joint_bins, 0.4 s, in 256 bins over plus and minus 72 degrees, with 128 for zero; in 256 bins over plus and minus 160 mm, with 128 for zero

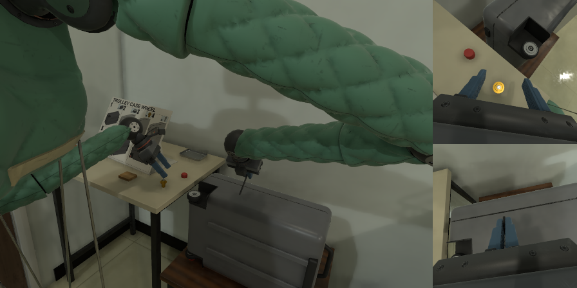R joints 29 71 -68 124 11 -59 -97, 611 -405 124, 64 -10 -77, -15 -99 0, 4. L joints 1 3 -25 111 30 -82 137, 596 -79 80, 20 -59 -79, -95 -32 0, 72. Torso joints 856. Base. Camera -261 -535 559, 90 27 -35, 31 -95 7

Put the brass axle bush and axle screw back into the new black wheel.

128 128 128 128 128 128 128 1 128 129 129 128 129 128 128 166 128 128 128 128
